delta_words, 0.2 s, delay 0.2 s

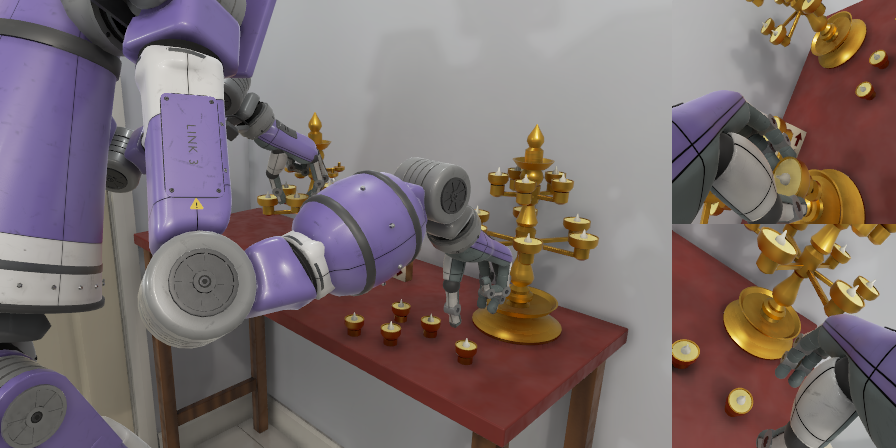R 190 332 703, 4 100 4, 79 -6 61, 52, tips 15 13 124, 24 80 125, 6 80 125, -10 40 66. L -67 230 942, 0 95 30, -99 4 -14, 33, tips 15 -22 124, 24 -70 125, 6 -70 125, -10 -42 56. Base. Camera 431, 0 29 96, 100 -1 0

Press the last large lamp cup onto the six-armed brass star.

R right 0 open 1t500500500i500500500r500501499 L right 3 down 6 away 10 close 15t504465487i498518495m500518493r500500500
